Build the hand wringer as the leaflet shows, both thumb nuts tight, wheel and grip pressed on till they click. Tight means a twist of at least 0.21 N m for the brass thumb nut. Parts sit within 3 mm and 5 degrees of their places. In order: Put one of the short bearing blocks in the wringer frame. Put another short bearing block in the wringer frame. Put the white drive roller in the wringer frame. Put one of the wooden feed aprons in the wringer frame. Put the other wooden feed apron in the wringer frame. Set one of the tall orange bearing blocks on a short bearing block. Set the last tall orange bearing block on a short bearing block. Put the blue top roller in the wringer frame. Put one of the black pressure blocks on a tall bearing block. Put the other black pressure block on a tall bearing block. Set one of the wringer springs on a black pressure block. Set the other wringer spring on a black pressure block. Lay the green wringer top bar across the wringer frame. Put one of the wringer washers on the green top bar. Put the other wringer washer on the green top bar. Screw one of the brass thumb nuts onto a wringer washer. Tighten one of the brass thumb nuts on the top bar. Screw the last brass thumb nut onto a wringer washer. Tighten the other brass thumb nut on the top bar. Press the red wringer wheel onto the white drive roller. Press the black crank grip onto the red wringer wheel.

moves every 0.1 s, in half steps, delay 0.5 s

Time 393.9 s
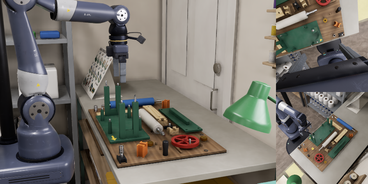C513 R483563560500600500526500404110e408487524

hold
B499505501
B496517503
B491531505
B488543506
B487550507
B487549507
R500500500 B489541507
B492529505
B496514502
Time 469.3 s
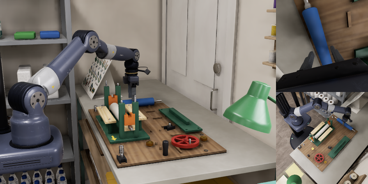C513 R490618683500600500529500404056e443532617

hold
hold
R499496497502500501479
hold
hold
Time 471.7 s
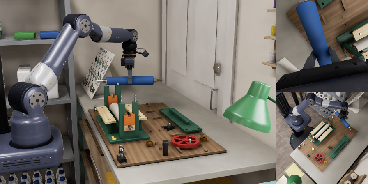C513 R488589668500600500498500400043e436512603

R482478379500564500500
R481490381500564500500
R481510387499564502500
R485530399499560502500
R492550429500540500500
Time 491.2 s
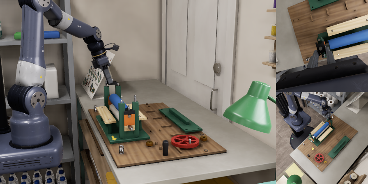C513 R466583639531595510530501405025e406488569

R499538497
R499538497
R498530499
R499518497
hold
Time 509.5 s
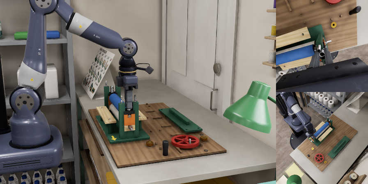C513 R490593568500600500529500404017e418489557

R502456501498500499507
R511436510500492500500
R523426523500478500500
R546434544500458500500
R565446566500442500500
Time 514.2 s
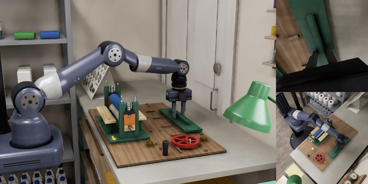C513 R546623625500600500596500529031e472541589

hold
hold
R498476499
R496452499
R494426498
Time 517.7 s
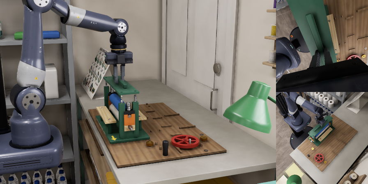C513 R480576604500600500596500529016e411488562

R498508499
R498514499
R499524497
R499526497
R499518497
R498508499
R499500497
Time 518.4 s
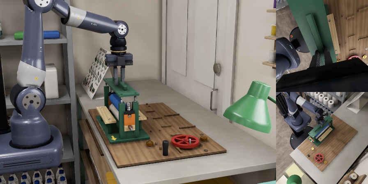C513 R480578604500600500596500529016e411488563

hold
hold
hold
R498498499500500500510
R498498499500500500507
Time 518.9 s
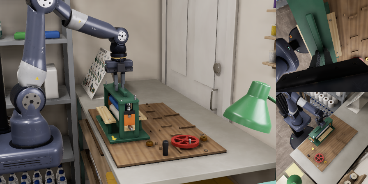C513 R479585604500600500596500529016e413489564

hold
hold
R499490497
R499472497
R510454495500508500503
R527442491502520501500
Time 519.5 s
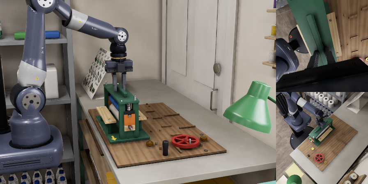C513 R479585604500600500596500529025e413489564

R552448485502540501500
R582464479500564500500
R601486473499576502500
R608502471500576500500
R608514471500576500500
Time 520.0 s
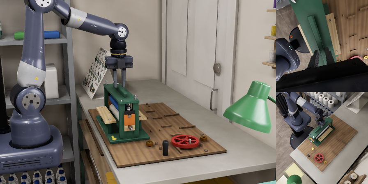C513 R480579603500600500596500527024e412488563

R604524472500572500500
R604532472498570499500
R599536474499568497500
R599542474501568498500
R596548475501566498500
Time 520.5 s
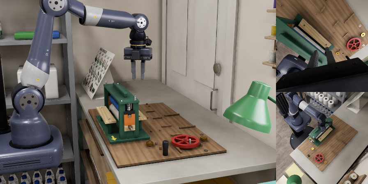C513 R503571598500600501595501469026e427493566

R592556476500562500500
R587560476500560500500
R585570477499558497500
R575574480499552497500
R568584482501548498500
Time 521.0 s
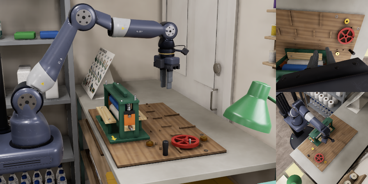C513 R532581591499600501555501416026e451506568

R559590485501544498500
R542588490501532498500
R525580494501514498500
R514552497
R505524498
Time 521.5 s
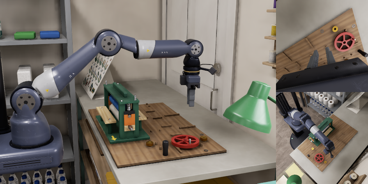C513 R556599584499600500501500400026e473531568

hold
hold
hold
hold
hold
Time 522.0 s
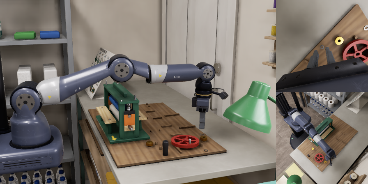C513 R566621582500600501477501403026e483553568

R497498501
hold
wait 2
R496516499
R494532498
R496532499
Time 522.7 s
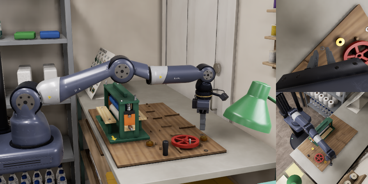C513 R566621582500600501478501403026e483553568

R498522499
R498512499
hold
hold
R498500499500500500486
hold
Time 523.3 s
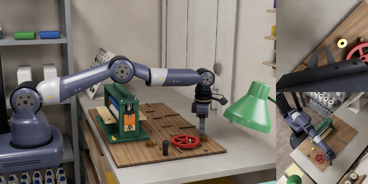C513 R566627582500600501478501402026e483554568

hold
hold
hold
hold
R497478501
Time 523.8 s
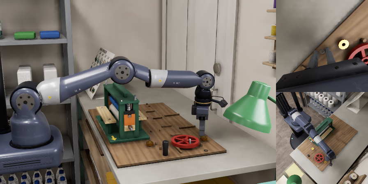C513 R566628582500600501478501402022e483554568

R496456501
R489436496
R477430494
R454422492
R432420488
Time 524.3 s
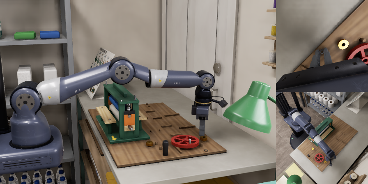C513 R566628582500600501478500402014e483555568

R416420485
R412426483
R411430483499500502500
R409434482
R406436483
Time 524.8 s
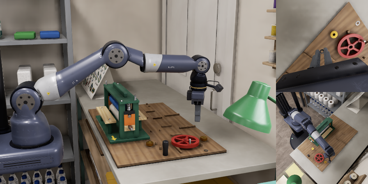C513 R559610581500600501478501402014e478539567

R406440483
R402442482
R401448481
R397454480
R401464481
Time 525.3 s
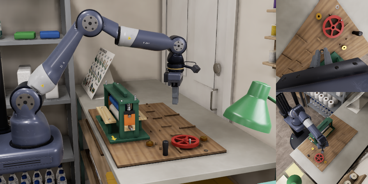C513 R535590576501600501478501402014e456510563

R418480485
R442496490
R469502493
hold
hold
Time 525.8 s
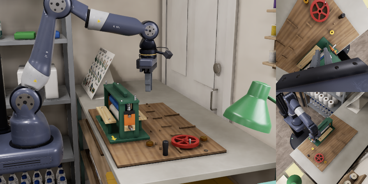C513 R508576571501600501478501402014e430493559

hold
hold
hold
hold
R501500498
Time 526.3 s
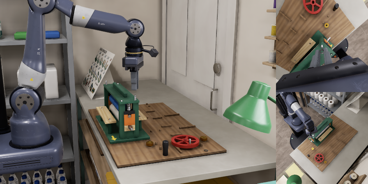C513 R497575570500600501478501402014e417489557

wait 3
R500514500
R500528500
R498526499
R498516499
R501510498
R501510498
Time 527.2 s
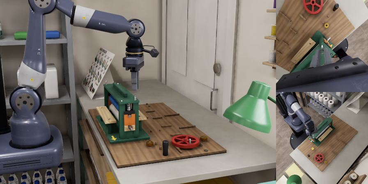C513 R497576569500600501478500402014e418489557

R498516499
R498520499
R498518499
R498514499
hold
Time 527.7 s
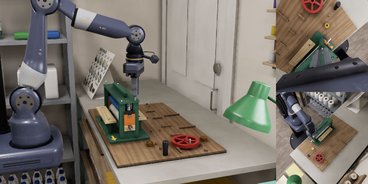C513 R497581570500600500478500402014e420490557

hold
hold
R501500498502500501508
hold
hold
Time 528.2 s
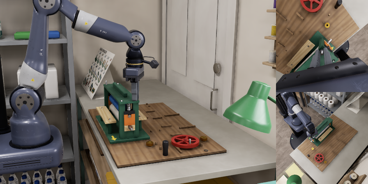C513 R497586570500600500478500403014e421490558

R498500499
R498490499
R498472499
R511462493500508500504
R529468485500518500500
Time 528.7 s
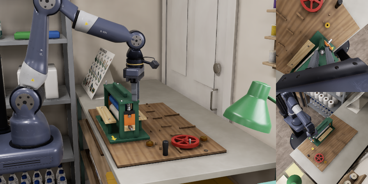C513 R497586570499600501478501403022e422490558

R553492477500528500500
R575522468497540501500
R586544461497546501500
R586552461501544498500
R584556462501542498500
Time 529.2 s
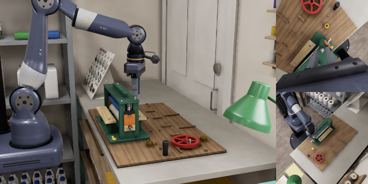C513 R499580569500600501473501404026e420490557

R584560462500540500500
R583560464499538497500
R583560464499538497500
R581562463499538497500
R581562463501536498500
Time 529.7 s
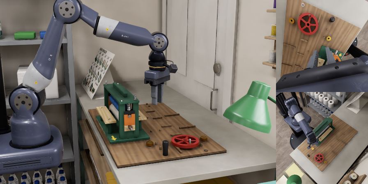C513 R521589560499600501439500421026e439497556

R581562465501536498500
R579562465499534497500
R570556470499528497500
R553540477501518498500
R533526484
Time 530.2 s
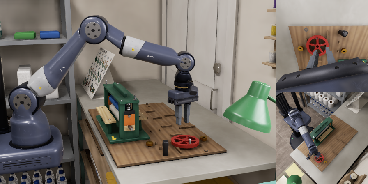C513 R544606550499600500415500448026e462515552

R513510494
R502500501498502499500
hold
hold
hold
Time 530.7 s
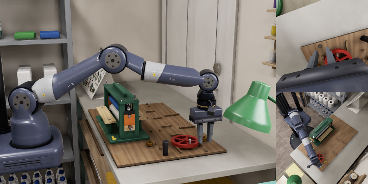C513 R562621542500600501405500470026e479540548

hold
hold
hold
R496498501
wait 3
R499516497
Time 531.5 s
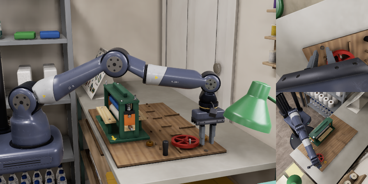C513 R563621542500600500404500471026e480543547

R499532497
R498532499
R498524499
R498512499
hold
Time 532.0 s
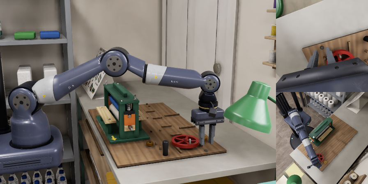C513 R563622542500600500404500471026e480543547

R498500499501500498486
hold
hold
hold
hold
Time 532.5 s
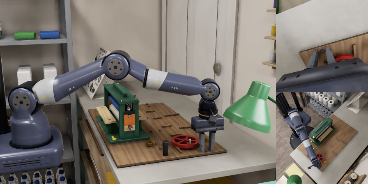C513 R563628542500600500404500471026e481546547

hold
R499476502500498500497
R497452503
R484436515
R466436530
R446436551
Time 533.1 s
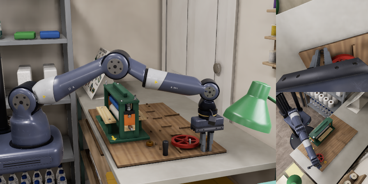C513 R563628541500600500404500471014e481545547

R428440565
R420446575
R416450578
R419454577
R417456576
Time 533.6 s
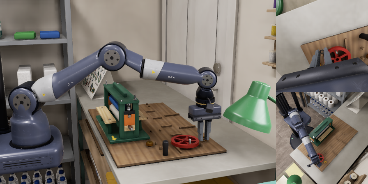C513 R559616545500600500405500470014e477536549

R417458576
R417458576
R416460578
R416462578
R416462580
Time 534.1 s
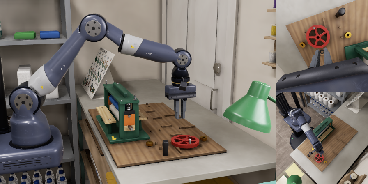C513 R538602565501600500404501470014e459512559

R414462580
R414464580
R416466580
R415468582
R413470581
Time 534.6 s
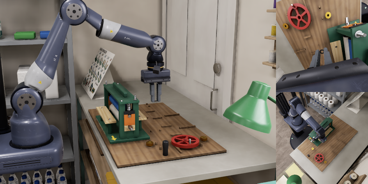C513 R515591587501600500404501470014e439498566

R414470580
R416472580
R415476582
R418482581
R432492565
